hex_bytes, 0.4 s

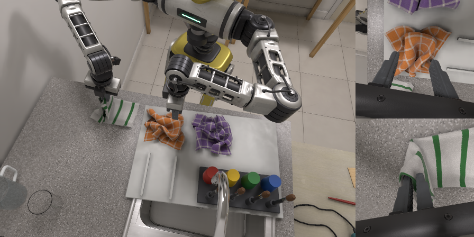R -253 752 476, -17 99 4, 97 17 -19, 8. L 18 679 387, 0 100 0, -20 0 -98, 49. Base. Camera 1011, 3 89 46, 100 -3 0

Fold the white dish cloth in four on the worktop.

80D67F86A7087F1819ED98008008008008008008D0800800800
